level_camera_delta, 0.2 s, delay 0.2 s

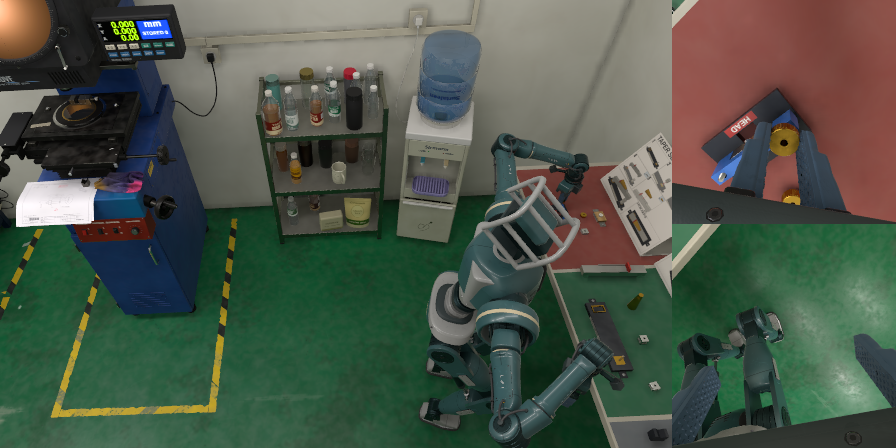R 628 1442 576, 0 100 1, -45 1 -90, 110. L 896 1600 1432, -1 100 1, 76 0 65, 22. Base. Camera 1654, -3 77 64, 100 3 0

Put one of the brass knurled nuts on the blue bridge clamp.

R500500500 L500500500500514500492 B500500500
